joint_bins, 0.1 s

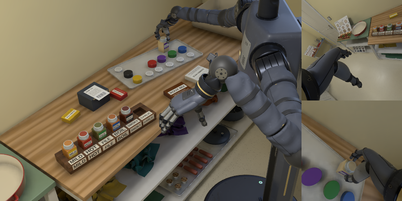R joints 8 58 8 53 47 -48 13, 440 -759 83, 0 0 -100, 71 -70 0, 59, tips 15 10 124, 24 85 126, 7 83 126, -10 40 66, -21 39 59. L joints -21 80 65 121 89 -98 22, 374 440 463, 0 0 -100, -100 0 0, 96, tips 15 12 123, 21 -106 124, 4 -106 125, -13 -107 122, -28 -104 102. Torso joints 808. Base. Camera 409 1328 1238, 5 -79 -61, -100 -1 -6

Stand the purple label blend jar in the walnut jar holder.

130 127 127 126 127 129 128 135 128 129 128 128 127 128 128 127 128 128 128 128 128 128 128 128 128 128 128 128 128 128 255 128 128 128 128 128 128 128 128 128 128 128 128 128 128 128 128 128 128 128
